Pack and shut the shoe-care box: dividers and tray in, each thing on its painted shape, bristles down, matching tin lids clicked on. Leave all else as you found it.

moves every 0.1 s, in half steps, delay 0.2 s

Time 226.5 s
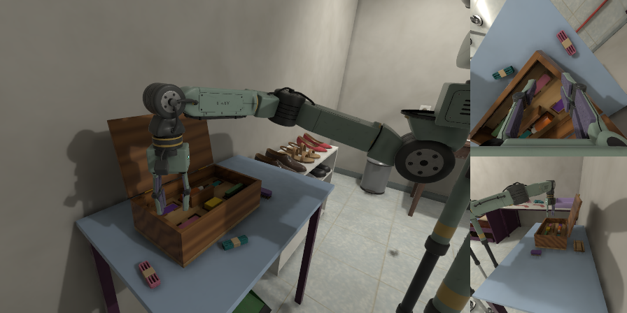C521 R463573362501600499401501486045e536521412

R474562457499444504500
R485560477500458503500
R493546489500474503500
R498524496500488503500
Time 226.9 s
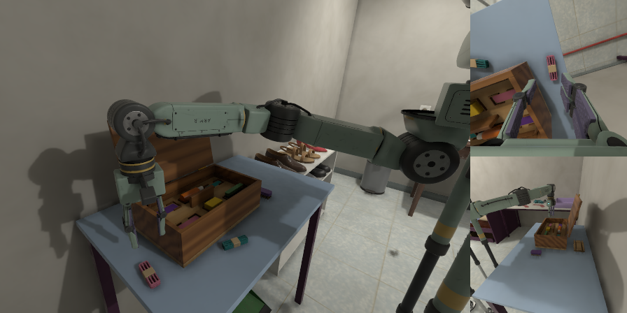C521 R453584346501600499420500439045e529529394

hold
hold
R499522502500500500500
R500546500
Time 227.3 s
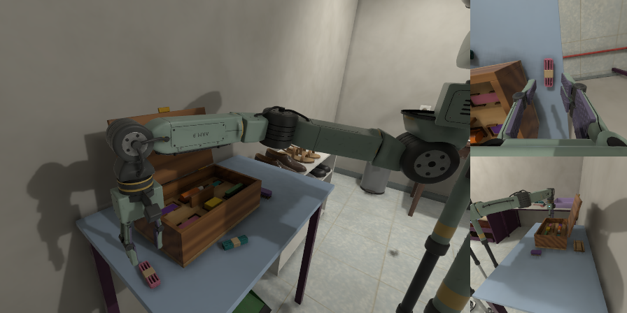C521 R453588345500600500426500433045e529531394

R500560500
R498560499
R498552499
R500540500500498500500
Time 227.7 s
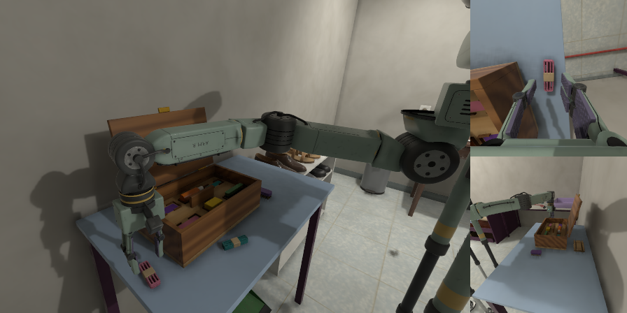C521 R453598345500600500426500433045e528536394

R502520501
hold
hold
R498500499500500500468
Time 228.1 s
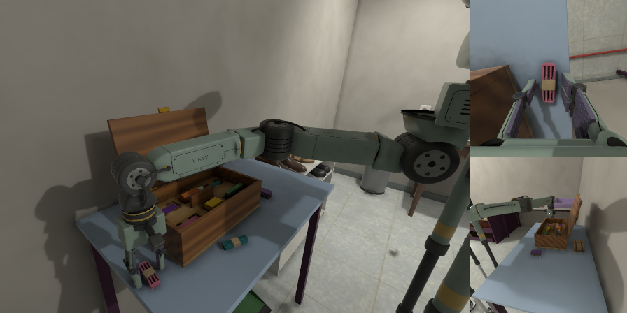C521 R453605345500600500426500432045e528539394

hold
R500500500
hold
hold
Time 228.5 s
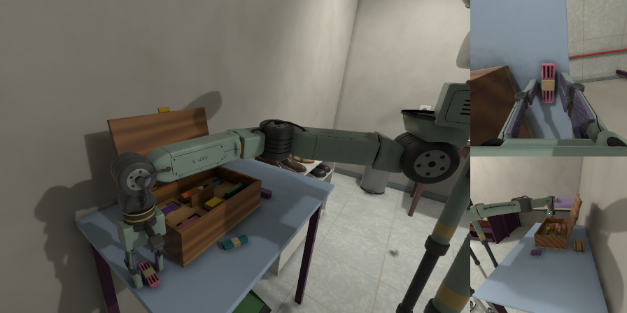C521 R453605345500600500426500432033e528539394

hold
hold
hold
hold
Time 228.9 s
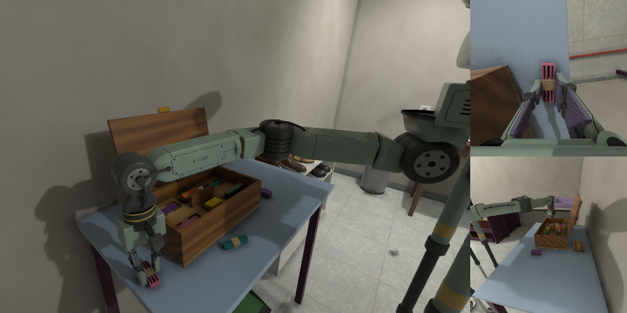C521 R453605345500600500426500432022e528539394

hold
R500480500
R500460500500502500500
R500446503499510502500
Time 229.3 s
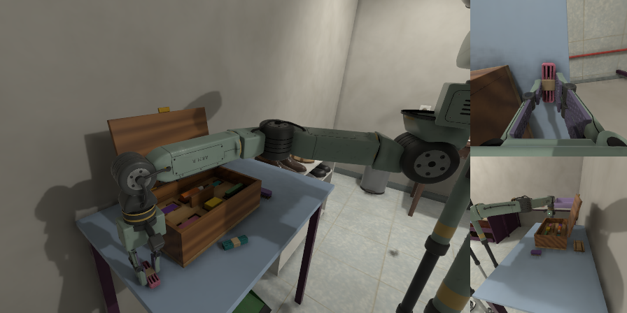C521 R453604345500600500426500432022e528539394

R500440506500520500500
R502420510502534501500
R505404515503546503500
R515406529503554503500
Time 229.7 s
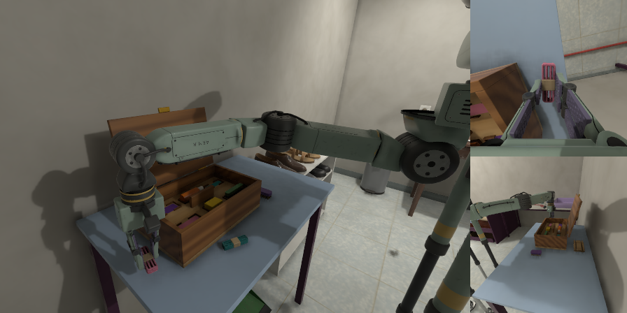C521 R453589346499600500417499444022e529531395

R525422542500560500500
R539450562498568499500
R551476578500574497500
R555496584498576496500
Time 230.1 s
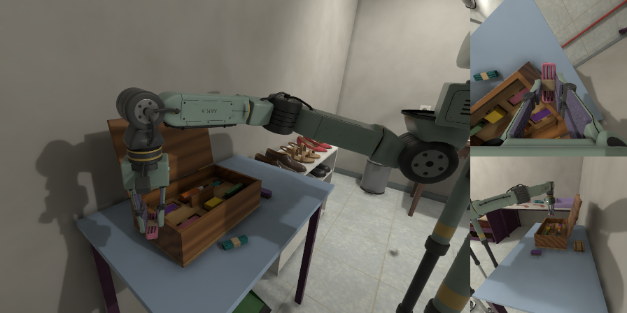C521 R458573355498600502401498486022e534521405

R553510580497576497500
R540526564497566497500
R528538545497556497500
R515544523498542499500
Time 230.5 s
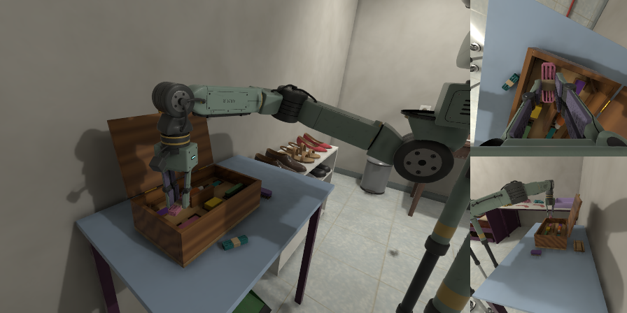C521 R468573370499600501406499535022e541518420

R503538508500528500500
R500524503500516500500
hold
hold
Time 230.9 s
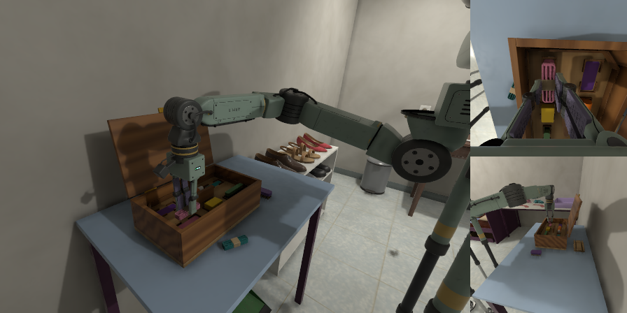C521 R471582375500600500420500560022e544521427

hold
R498518499
R497534500
R497538500499498502500
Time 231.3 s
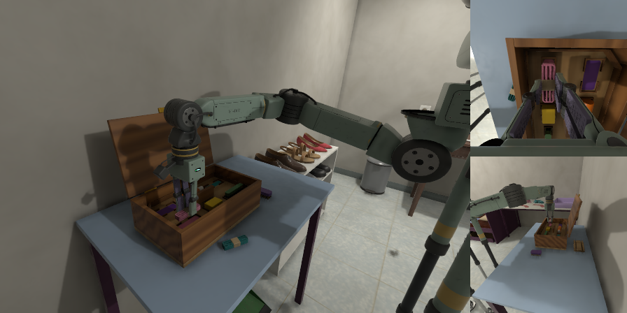C521 R471583375500600500420500561022e544522427

R500530500
R500516500
R500504500
hold
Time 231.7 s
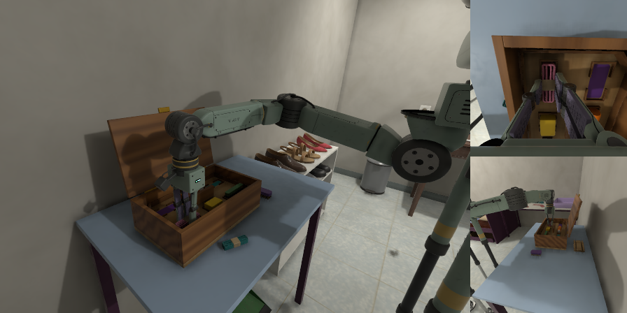C521 R471590375500600499420500560022e544525428

hold
R500500500498500499510
R500500500498500499506
hold
hold
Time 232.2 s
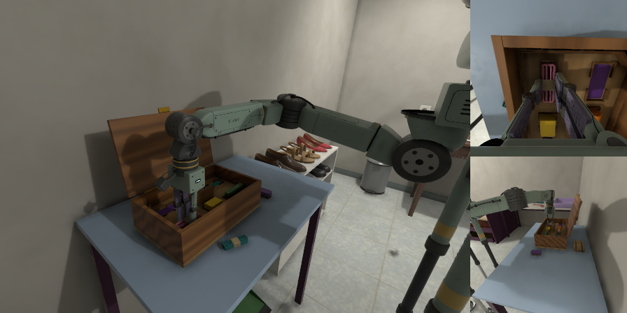C521 R471589375500600499420501560027e544525428

hold
hold
R500480500500500500510
R502458501500502500500
R506448505500506500500
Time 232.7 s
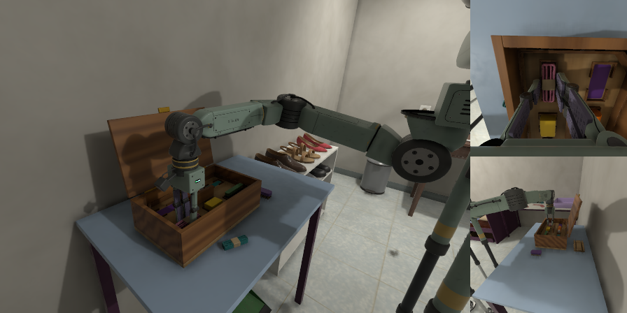C521 R471588375500600499420501560029e544524428

R515448510500510500500
R537450503500516500500
R563456491500522500500
R586474479500524500500
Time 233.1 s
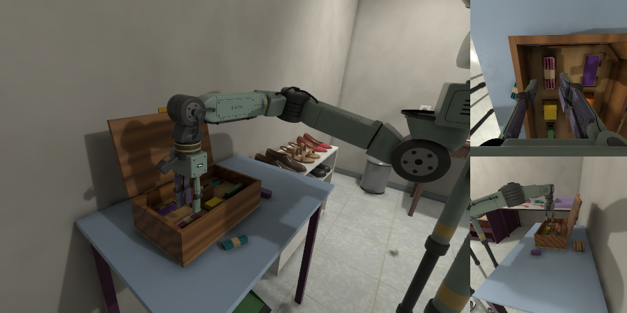C521 R475577376499600499425500566038e548518431

R597492473500526500500
R594514473500526497500
R586530479500526497500
R562550492500524497500
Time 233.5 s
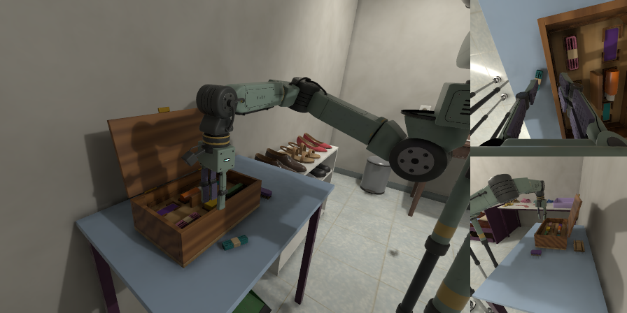C521 R492574371498600499437499577038e554513436

R534560506500522497500
R515556510498518496500
R504540511498512499500
R499520507
